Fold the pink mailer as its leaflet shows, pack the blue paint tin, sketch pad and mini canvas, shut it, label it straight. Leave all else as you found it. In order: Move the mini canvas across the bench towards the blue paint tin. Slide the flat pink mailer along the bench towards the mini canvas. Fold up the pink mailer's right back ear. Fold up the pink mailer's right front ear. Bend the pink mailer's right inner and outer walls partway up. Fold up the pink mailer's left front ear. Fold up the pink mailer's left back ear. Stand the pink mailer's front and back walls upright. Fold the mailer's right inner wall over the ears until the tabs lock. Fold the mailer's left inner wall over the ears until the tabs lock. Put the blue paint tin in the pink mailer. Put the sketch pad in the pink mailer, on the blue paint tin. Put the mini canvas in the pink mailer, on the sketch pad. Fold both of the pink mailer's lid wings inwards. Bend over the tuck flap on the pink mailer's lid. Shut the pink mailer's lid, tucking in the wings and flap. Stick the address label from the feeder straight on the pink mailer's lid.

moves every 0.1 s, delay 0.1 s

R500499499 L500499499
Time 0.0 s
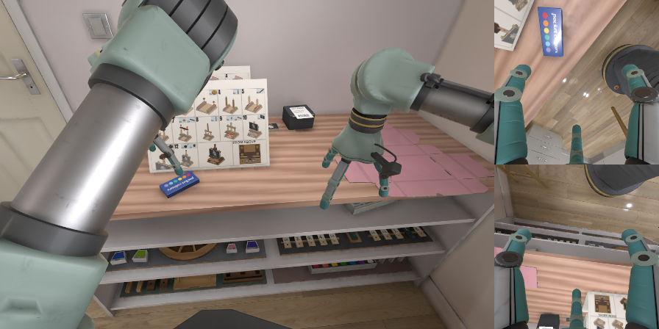C538 R557587343500600500404500527142t500418647i571541647m429541647e602535289 L440587361500600500596500472142t500582647i571459647m429459647e485505312 E516538

R500496499 L500496499
R500490499e498494502 L500491499e499494502
R500482499e498485502 L500482498e499485502
R500473498e498477501 L500473498e499477502
R500468498e498473501 L500468498e499475501
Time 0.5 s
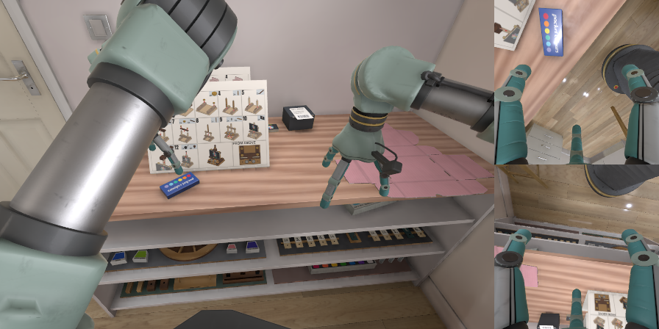C538 R557586343500600500404500527142t500418647i571541647m429541647e602535289 L440587361500600500596500472142t500582647i571459647m429459647e485504311 E516538

R500470498e498475501 L500470499e499477501
R500473499e497477502 L500473499e499479502
R499476499e498479502 L500476499e499480502
R499477499e498480502 L500477499e499480503
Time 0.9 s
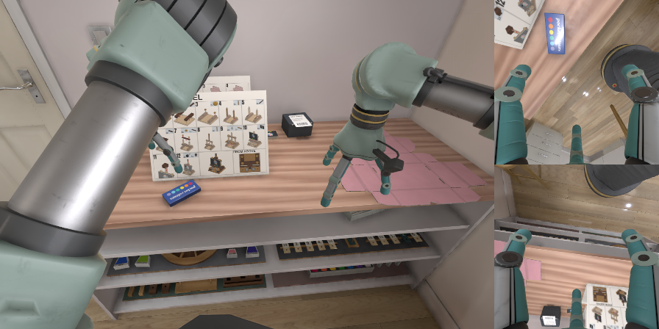C538 R557585343500600500404500527142t500418647i571541647m429541647e602534289 L440585361500600500596500472142t500582647i571459647m429459647e485504311 E516538

R500476499e498479502 L500476499e499479503
R500476498e499479502 L500476498e500479503
R500479498e499481502 L500479498e500480504
R500487498 Le500488504
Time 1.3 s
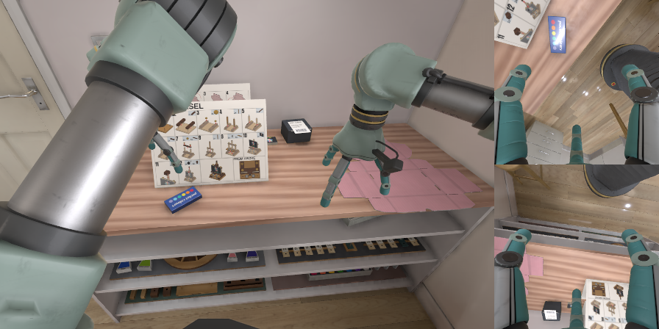C538 R557585343500600500404500527142t500418647i571541647m429541647e602534289 L440586361500600500596500472142t500582647i571459647m429459647e485504311 E516538

R500495499
hold
hold
L499497499
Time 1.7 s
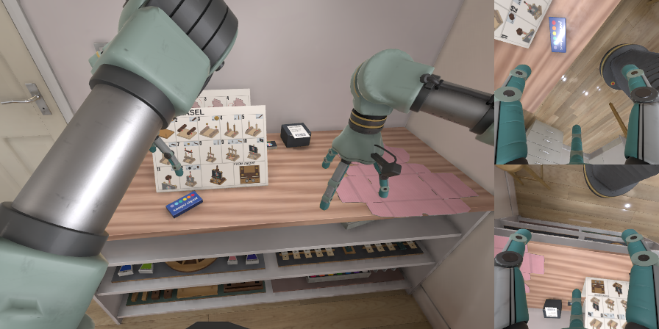C538 R557587343500600500404500527142t500418647i571541647m429541647e602536289 L440588361500600500596500472142t500582647i571459647m429459647e485505312 E516538

hold
hold
hold
L499499499
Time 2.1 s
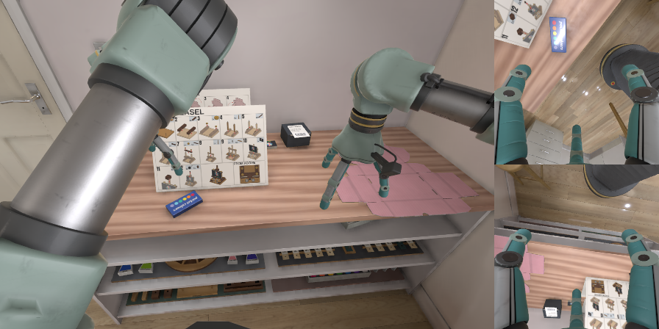C538 R557587343500600500404500527142t500418647i571541647m429541647e602535289 L440587361500600500596500472142t500582647i571459647m429459647e485505312 E516538

L498499498
L496500497499499501500
L493500497499499502500
L491500496499498502500e501509506
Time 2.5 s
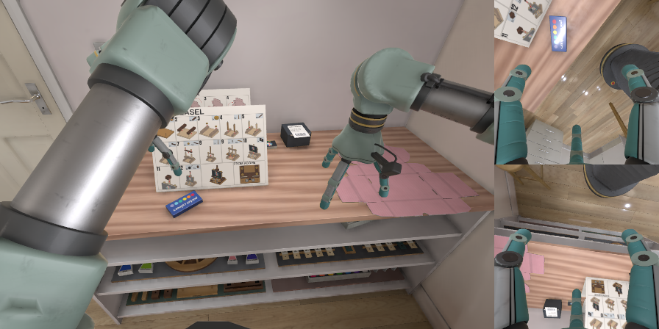C538 R557587343500600500404500527142t500418647i571541647m429541647e602535289 L439588361499600499596500473142t500582647i571459647m429459647e485505312 E516538

L489500496499498503500e501511507
L488501495498498503500e501512507
L487501495498498503500e500512507
L485501494498498504500e499513508
